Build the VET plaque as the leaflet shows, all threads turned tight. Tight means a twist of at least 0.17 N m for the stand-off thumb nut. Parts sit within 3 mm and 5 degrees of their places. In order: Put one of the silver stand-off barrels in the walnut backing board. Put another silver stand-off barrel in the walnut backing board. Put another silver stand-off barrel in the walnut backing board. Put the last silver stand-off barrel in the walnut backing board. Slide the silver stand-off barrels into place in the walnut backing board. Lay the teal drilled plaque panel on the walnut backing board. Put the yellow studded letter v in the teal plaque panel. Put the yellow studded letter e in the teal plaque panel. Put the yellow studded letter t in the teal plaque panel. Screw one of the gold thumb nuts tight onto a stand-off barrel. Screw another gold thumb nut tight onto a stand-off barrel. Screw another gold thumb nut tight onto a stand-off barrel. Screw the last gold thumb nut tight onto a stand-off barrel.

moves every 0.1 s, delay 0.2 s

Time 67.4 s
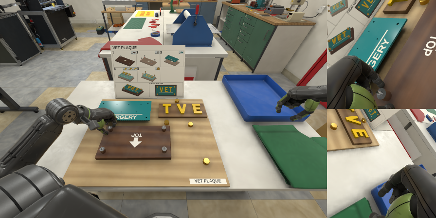C544 R615590333500600500442500582018t515524624i516570626m506543574r490540566l479539560e626558242 L441621340500600500450500413018t516476625i515430625m507456568r490460560l478460554e389600261

L500494499m500500502r500500502l500501504
L500485499m500500502r500500502l500500502
L500474499r500500502l500500501
L500464499r500500502
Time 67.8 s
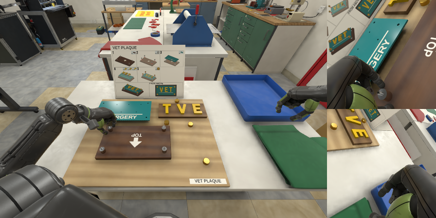C544 R615590333500600500442500582018t515524624i516570626m506543574r490540566l479539560e626558242 L441619340500600500450500413018t515476625i516431625m506457573r490460563l478461559e389600261

L500461499r500500502
L500468499
L500479499
L500489499
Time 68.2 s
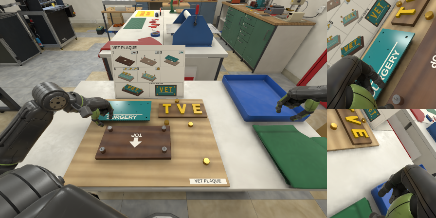C544 R615590333500600500442500582018t515524624i516570626m506543574r490540566l479539560e626558242 L441605340500600500450500413017t515476625i516431625m506457574r490460566l478461559e387595268

hold
hold
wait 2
L500500500
hold
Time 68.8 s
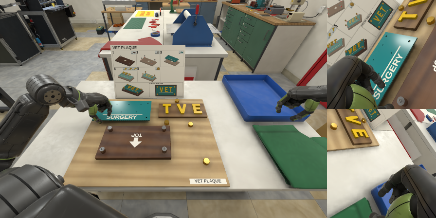C544 R615590333500600500442500582018t515524624i516570626m506543574r490540566l479539560e626558242 L441601340500600500450500413017t515476625i516431625m506457574r490460566l478461559e386592271

hold
hold
B500499502
B501497510
B503494524
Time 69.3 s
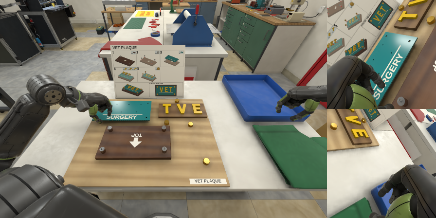C544 R615590333500600500442500582018t515524624i516570626m506543574r490540566l479539560e626558242 L441601340500600500450500413017t515476625i516431625m506457574r490460566l478461559e386592271

B505491538
L501499499 B507487550
B508485560
B509483567
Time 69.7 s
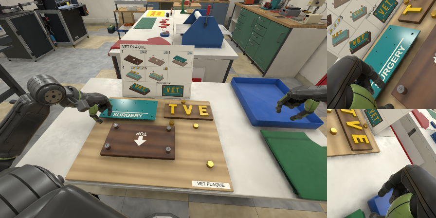C544 R614590335500600500441500581018t515524624i516570626m506543574r490540566l479539560e627558242 L440601339500600500452500412017t515476625i516431625m506457574r490460566l478461559e387592271

B510482571
B510481574
B510482572
B509483568
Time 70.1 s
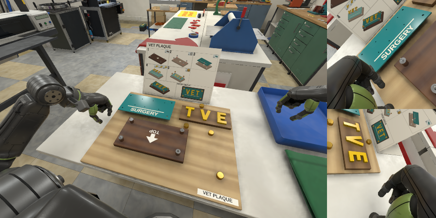C545 R610591337500600500440500580018t515524624i516570626m506543574r490540566l479539560e624560244 L437602339500600500453500412017t515476625i516431625m506457574r490460566l478461559e384593272

B509485562
B507487553
B506490542
B504493529
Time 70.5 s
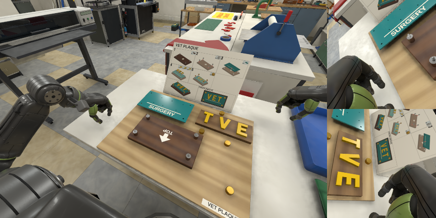C545 R613590335500600500441500581018t515524624i516570626m506543574r490540566l479539560e625558242 L439601340500600500451500413017t515476625i516431625m506457574r490460566l478461559e385592272

B502496515
hold
hold
L499499499
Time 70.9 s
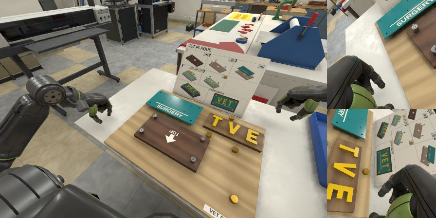C544 R616589338500600500443500582018t515524624i516570626m506543574r490540566l479539560e627557248 L443600346500600500450500413017t515476625i516431625m506457574r490460566l478461559e387591276

hold
hold
hold
hold
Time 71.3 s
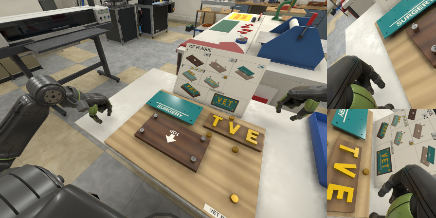C544 R616589338500600500443500582018t515524624i516570626m506543574r490540566l479539560e628557248 L443600346500600500450500413017t515476625i516431625m506457574r490460566l478461559e388591277

hold
R487501494500502500500t500499500 L509500502500505500500t500501500i499499501
R473504489500505500500 L519502506500510500500
R461508485500507500500 L525502509500513500500
R454509483500508500500 L527502510500515500500
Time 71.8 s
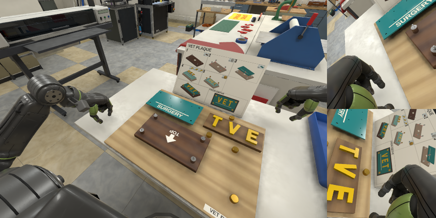C544 R614589338500600500444500583018t515524624i516570626m506543574r490540566l479539560e628557247 L444600346500600500447500415018t515476625i516431625m506457574r490460566l478461559e388590278

R451509482500508500500 L528502510501516499500
R450509481500508501500 L528502510501516499500i500500499
R455508483501507501500 L526502509501514499500
R462507486500506501500e499499503 L522501508500512499500
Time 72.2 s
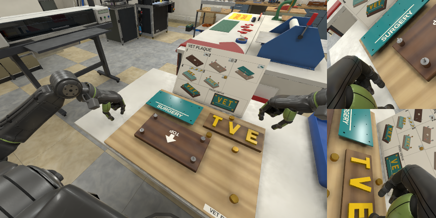C544 R595593331501600499453501588018t515524624i516570626m506543574r490540566l479539560e630559240 L456601351500600500430499429019t515477625i515429626m506457574r490460566l478461559e386581287

R462507486500506501500 L521501508500511499500e509492521
R457508484500507500500 L524502509501513499500e520519524
R453509482500508500500 L528502509501515499500
R452509482500509501500 L529502510500515500500
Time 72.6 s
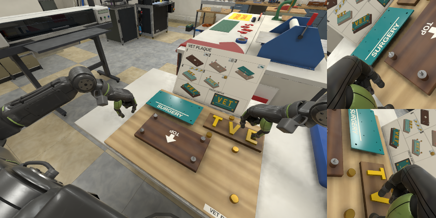C544 R577597324500600500462500593018t515524624i516570626m506543574r490540566l479539560e630560241 L466603355500600499418499443019t515477625i515430625m506457574r490460566l478461559e388571297

R450509482500509501500 L529502510500515500500
R449509481500508501500 L529502510500516500500
R450510481500508500500 L529502509501516500500
R452511482500509500500 L528503509501515500500
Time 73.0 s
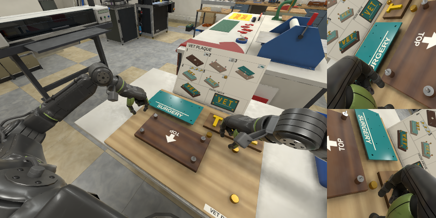C544 R556601317500600500474500597018t515524624i516570626m506543574r490540566l479539560e626562251 L478604360500600499407500463019t515477625i515430625m506457575r490460566l478461559e401583309

R456512483500508501500 L526505509500513500500
R471514488 L519508506500508500500
R486515494500501500500 L511509502
R495510496 L506505499
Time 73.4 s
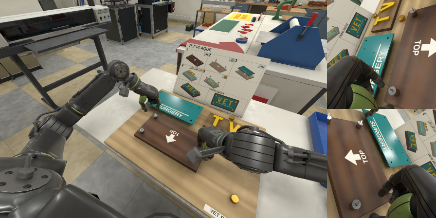C544 R534606309500600500486500599018t515524624i516570626m506543574r490540566l479539560e613568268 L490606364500600499401500485019t515477625i515430625m506457575r490460566l478461559e415587318

hold
hold
hold
hold
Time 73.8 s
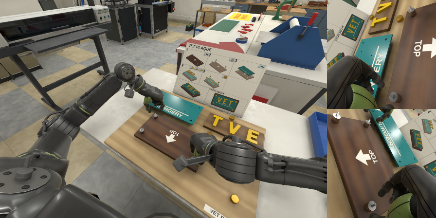C544 R530611308500600500487500599018t515524624i516570626m506543574r490540566l479539560e609572270 L493609365500600500401500488019t515477625i515430625m506457575r490460566l478461559e418589319

hold
R502499499 L500498499
R503499499
hold
hold
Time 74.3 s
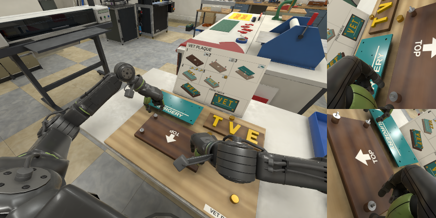C544 R531611308500600500487500599018t515524624i516570626m506543574r490540566l479539560e610572270 L493609365500600500401500488019t515477625i515430625m506457575r490460566l478461559e418589319

hold
R501504501 L501504498
R501509502e499501499 L502509497
R501511502 L503511496
R501511502 L502511497
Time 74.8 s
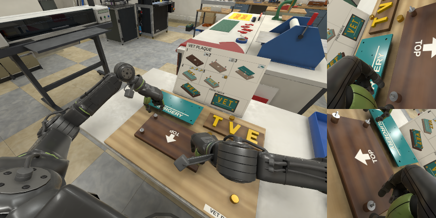C544 R531611308500600500487500599018t515524624i516570626m506543574r490540566l479539560e610572270 L493610365500600500401500488019t515477625i515430625m506457575r490460566l478461559e418589319

R501512500 L501511498
R501510499500500500500 L501510498
R500508499 L500508498
R500505499 L500505499
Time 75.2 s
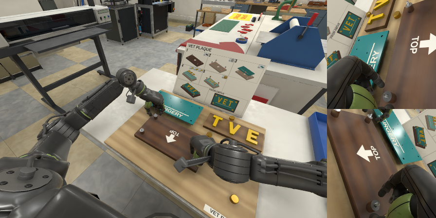C544 R531617309500600500487500599018t515524624i516570626m506543574r490540566l479539560e610574268 L494615365500600500401500488019t515477625i515430625m506457575r490460566l478461559e417591317

R500502499
hold
hold
hold
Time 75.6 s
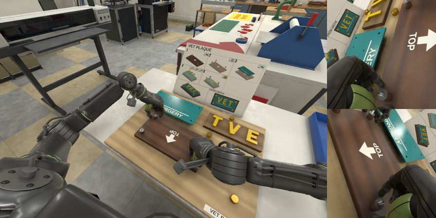C544 R531620309500600500487500599018t515524624i516570626m506543574r490540566l479539560e610576268 L494618365500600500401500488019t515477625i515430625m506457575r490460566l478461559e417592316

hold
hold
L501498499
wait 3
Rt500505500i500494499 Lt500494500i500504500
L500498498
Lt500494500i500504500
Rt500504500i500496500 L500499498t500495500i500504500
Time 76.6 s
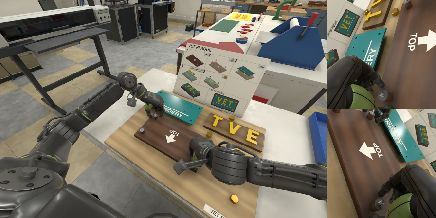C544 R531620309500600500487500599017t515524624i516569626m506543574r490540566l479539560e610576268 L494618365500600500401500488018t515476625i515430625m506457574r490460566l478461559e417592317

Lt500495500i500504500
Rt500504500i500497500 Lt500495500i500504500
Rt500504500i500496500 Lt500500499i500504500
Rt500499500 Li500505500
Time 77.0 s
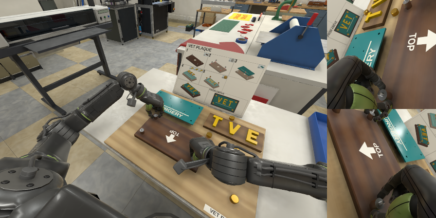C544 R531620309500600500487500599008t515530624i516563625m506543574r490540566l479539560e610576268 L494618364500600500401500488008t515469625i515435625m506457574r490460566l478461559e417592316

Rt500502499i500498499 Lt500494498i500504499m500500499
Rt501509497i501493497m500500498r500500498l500500499 Lt501486497i501508497m500500497r500500498l501500498
Rt502516496i502489496m500500497r500500497l500500497 Lt501481495i502512495r500500497
Rt501516495i502487496l501500497 Li502513495m500500497l501500497
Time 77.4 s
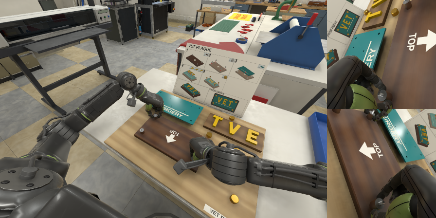C544 R531620309500600500487500599007t515530624i516561625m506544574r490540566l479539560e610576268 L494618364500600500401500488007t515469624i515439626m506457574r490460566l478461559e417592316

Rm500500497r500500497 Lm500500497r500500497
Rm500500497r500500497l501501498 Lm500500497r500500497l500500498
R501499499m500500497l500500498 Lm500500497r500500497l500500498
Rt502514496m500500497r500500497l500500498 Lm500500497r500500497l500500498
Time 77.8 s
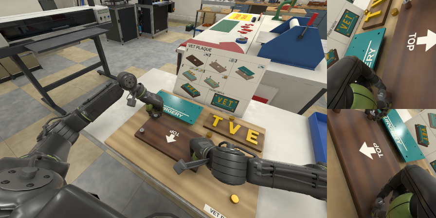C544 R531620309500600500487500599004t515533624i516560625m506544571r490540563l479539557e610576268 L494618364500600500401500488004t515466624i515439625m506456571r490460563l479461557e417592316

Ri502487495m500500497l500500498
Rm500500497r500501497l500501498 Lm500500497r500499497l500499498
hold
Rm500500497r500501498l500501498 Lm500500497l500499498
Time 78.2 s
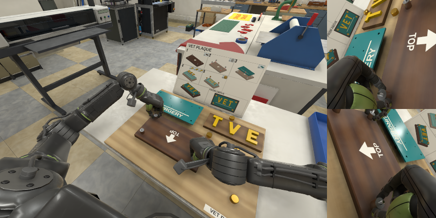C544 R531620309500600500487500599004t515533624i516560625m506544567r490540560l479540554e610576268 L494618364500600500401500488004t515467624i515439625m506456567r490460559l479460554e417592316

hold
Lm500499498r500499499l500499499
Rm500501499r499501499l500501499
hold
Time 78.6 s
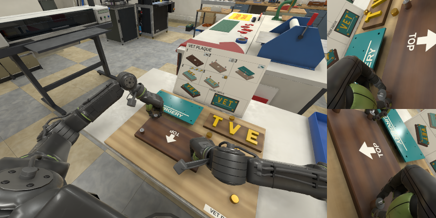C544 R531620309500600500487500599005t514533624i516560625m506544564r490541557l478541552e610576268 L494618364500600500401500488004t515467624i515439625m506456564r490459557l478459552e417592316

Lr499499499
Rt503514496r500502499 L499498497
R502498498 L496498494501501499500
R503498497 L490498488500503500500
R504499497 L485498482500505500500i502515495r500499500
R505499498 L479499478500506500500t502492497i503515495
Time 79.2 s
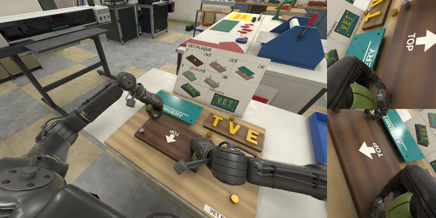C544 R531620309500600500487500599005t516533624i516560625m507545563r490543556l478542551e610576268 L493618364501600500401501488004t514465624i515438625m506455563r490458556l478458551e416592315

R506499500 L477499473500507500500t501495498i501507498
R508499503 L478499471500508501500t501494498i501507498l500500499
R508499504 L484499476500507501500t499504503i499497503m500501512r500503510l501503508
Rt499513495 Lt499504503
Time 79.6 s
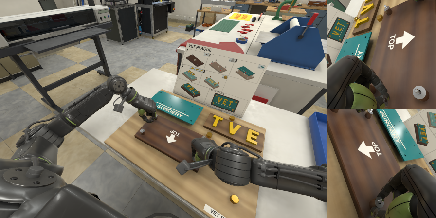C544 R533620309500600500487500599005t517533624i516561625m507545563r490543556l478542551e612576266 L485618354501600500400501497000t516456621i517446623m506455563r490457556l478458551e406589309

R503499502 L500500497t499502502i500500501
R502499501 Lt500498500i501505500
L500499499t500497500
Li500505500
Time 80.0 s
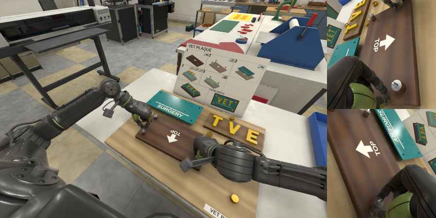C544 R535620311500600500487500599005t517533624i516560624m507545563r490543556l478542551e613575266 L481618349500600501400500503000t515460624i516443626m506456574r490460566l479461559e401587306

Lt500495499i500505498m500500499
L501496498t501494498i501506498r500499499
L501487499t500501499i500499499
L503479503t500512500i499488500r500499500
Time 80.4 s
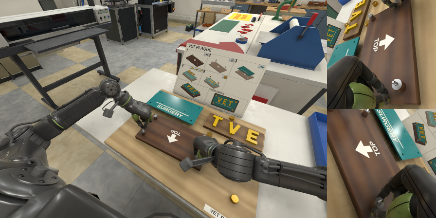C544 R535620311500600500487500599005t515533624i516560624m507545563r490543556l478542551e613575265 L480618349500600500400500503000t515459625i516447626m506456574r490460566l479461559e401587306

L511478512500497500500t500518500i498483500m500500501r500500501
L518482522500494500500i499485500
L523490529500492500500t500509500
L523497529500492500500
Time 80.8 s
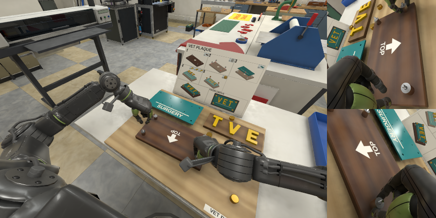C544 R535620311500600500487500599005t515533624i516560624m507545563r490543556l478542551e613575266 L482611351500600500400500501006t515468624i516438626m506456574r490459566l479461559e404586310

L518500522500493500500
L512499514501495500500
L506499506
hold
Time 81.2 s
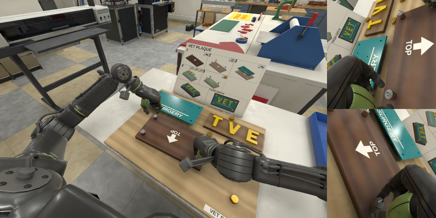C544 R535620311500600500487500599005t515533624i516560624m507545563r490543556l478542551e612575265 L491609363500600499401500490019t515476624i515430625m506456575r490460566l479461559e415588318

L500499499
hold
L500500498
L501504496
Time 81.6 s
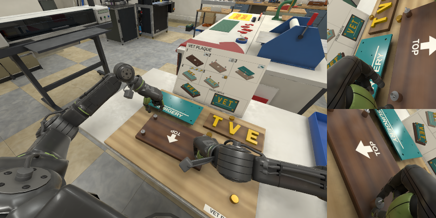C544 R535620310500600500487500599005t515533624i516560624m507545563r490543556l478542551e612575265 L493609365500600500401500488019t515477624i515430625m506456575r490460566l479461559e417589319

L502508495500499500500
L502510495
L502511497
L501511498
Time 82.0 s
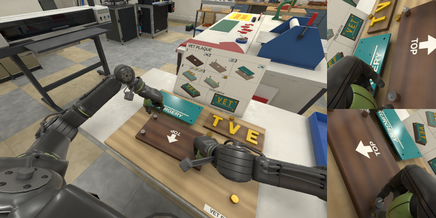C544 R535620311500600500487500599005t515533624i516560624m507545563r490543556l478542551e612575265 L493611364500600500401500487019t515477624i515430625m506456575r490460566l479461559e416589318

L500510498
L500507499
L501505499
hold
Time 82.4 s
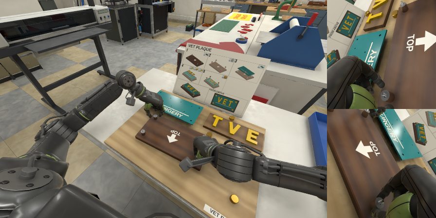C544 R535620311500600500487500599005t515533624i516560624m507545563r490543556l478542551e612575265 L493617364500600500401500487019t515477624i515430625m506456575r490460566l479461559e416591316

hold
hold
Rt502518494i503483494 Lt500494500i500504500
Rt502520493i503481493
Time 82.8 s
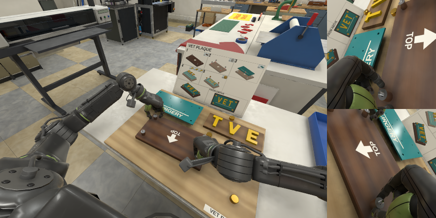C544 R535620311500600500487500599005t515533624i516560624m507545563r490543556l478542551e612575265 L493618364500600500401500487019t515477624i515430625m506456575r490460566l479461559e416592316

Lt500494500i500505500
Rt502520493i503480492 Lt500495500i500505500
Lt500496500i500505500
Lt500495500i500505500
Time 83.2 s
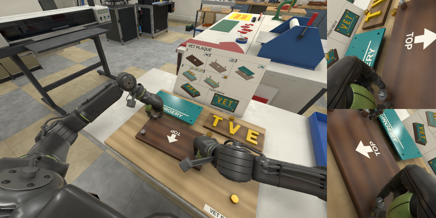C544 R535620311500600500487500599004t515533624i516560625m507545563r490543556l478542551e612575265 L493618364500600500401500487012t515471625i515433625m506456575r490460566l479461559e416592316

Lt500495500i500505500
Lt500498499i500503499
Lt501489496i502511496m500500498r500500498l500499499
Lt502481493i503519493m500500497r500500497l501500497
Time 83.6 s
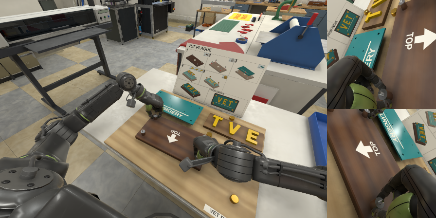C544 R535620311500600500487500599004t515533624i515560625m507545563r490543556l478542551e612575265 L493618364500600500401500487006t515467625i515438626m506456575r490460566l479461559e416592316

Lt503477491i504521491m500500497
Lt502478492m500500497r500500497l501500497
Li504521492m500500497r500500497
Lm500500497l500500498
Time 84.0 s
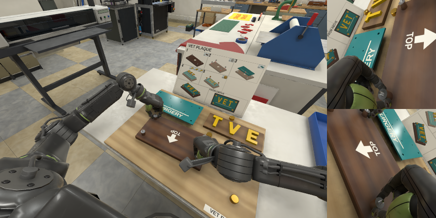C544 R535620311500600500487500599004t515533624i516560625m507545563r490543556l478542551e612575265 L493618364500600500401500487004t515466624i516439625m506456572r490460563l479461557e416592316

Lm500500497r500500497l500500498
hold
Lt505478492i500521491m500500497r500499497l500499498
hold
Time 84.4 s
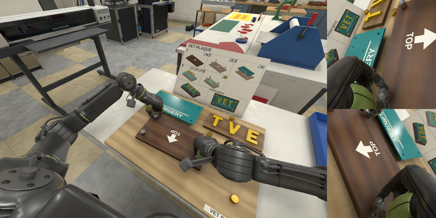C544 R535620311500600500487500599004t515533624i516560625m507545563r490543556l478542551e612575265 L493618364500600500401500487003t513466624i519440625m506456568r490460560l479461554e416592316

Lt507478491m500500497r500499498l500499498
hold
Lt504477491i504520492m500499498r500499498l500499499
Lt501478492m500499498
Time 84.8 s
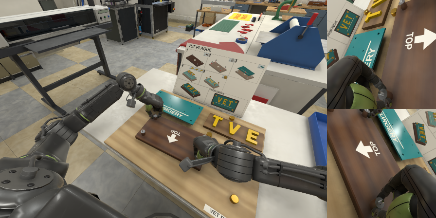C544 R535620311500600500487500599004t515533624i516560625m507545563r490543556l478542551e612575265 L493618364500600500401500487004t517466624i515440625m507456565r490459557l478460552e416592316

hold
R500499498 L500498498
R500499497 L500498497500501500500
R499498496 L499498496
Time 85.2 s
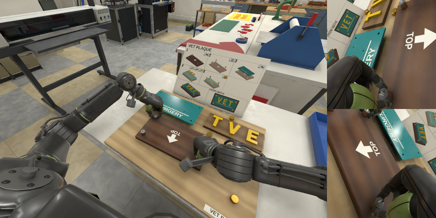C544 R535620310500600500487500599004t515533624i516560625m507545563r490543556l478542551e612575265 L493618364500600500401500487004t516466624i518439625m507455563r490458556l478459551e416592316

R497498494 L497498494500502500500
R496499492 L496498491500503500500
R494499489 L494498489500503500500
R494499489 L492499487500504500500
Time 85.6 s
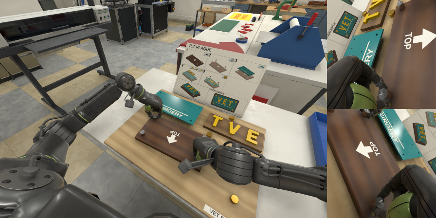C544 R534619309500600500487500599004t514534624i515560625m507545563r490543556l478542551e612575265 L492618362500600500401500490004t515466624i518439625m507455563r490458556l478459551e415592315

R499499493 L489499485500505500500
R504499499 L486499482500506500500t505478492i502522491r499499500l500499500
R508499503 L484499479500507500500
R510499507 L483499478500507500500
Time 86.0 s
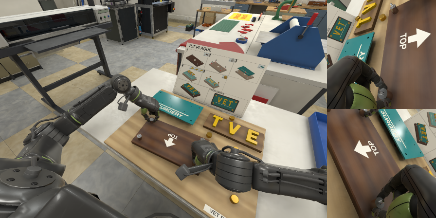C544 R532619306500600500487500599004t514534624i516560625m507545563r490543556l478542551e611576266 L488618357500600500400500496004t514465624i518439625m507455563r490458556l478459551e411591312

R511499510t504521492 L485498479500507500500
R511499513 L487498479499507501500t507479492i497523490
R511498514 L489499479499507501500
R511498514 L491499478500507500500t509479492
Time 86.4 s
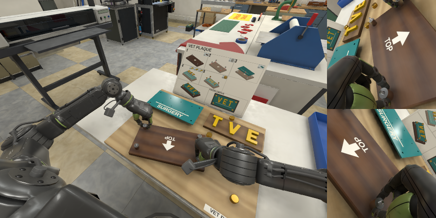C544 R536620310500600500487500599004t515533624i516560625m507545563r490543556l478542551e614576264 L481618348501600501400500507003t514465624i522440626m507455563r489457556l478458551e402587307

R510498512 L494499475500507500500
R510498510 L495499473500507500500
R508499509e503494499 L497499471500508500500
R507499509 L498499471500508500500
